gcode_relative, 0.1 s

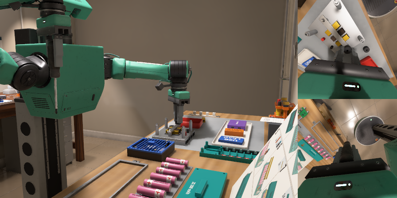R 333 -327 304, -1 0 -100, -95 32 1, 29. L 535 122 64, 0 0 -100, -70 71 0, 22. Base. Camera 877 -852 309, -43 89 -15, 90 44 -1

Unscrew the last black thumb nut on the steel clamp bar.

T1 G91 G1 X0.0 Y0.0 Z0.0 A0.0 B0.0 C0.0 S0.0
T2 G91 G1 X0.0 Y0.0 Z0.0 A0.2 B0.1 C13.0 S0.0
